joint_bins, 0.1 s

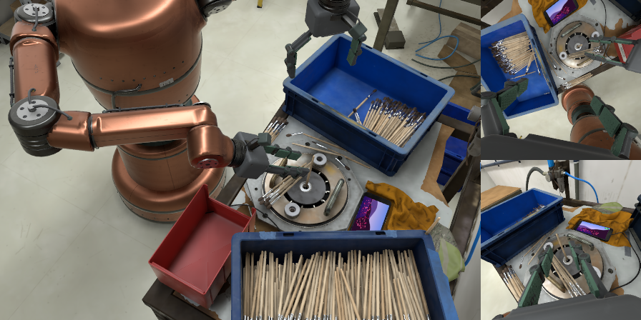R joints 106 25 -77 87 106 -31 -15, 631 321 141, 0 83 -56, 100 3 3, 42. L joints 154 99 -109 112 124 -107 43, 499 413 317, 0 0 -100, 0 -100 0, 138. Torso joints 208. Camera 1181 34 1048, -55 14 -83, 27 96 -1

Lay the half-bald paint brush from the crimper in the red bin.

128 127 128 126 128 128 127 69 128 128 128 128 128 128 128 255 128
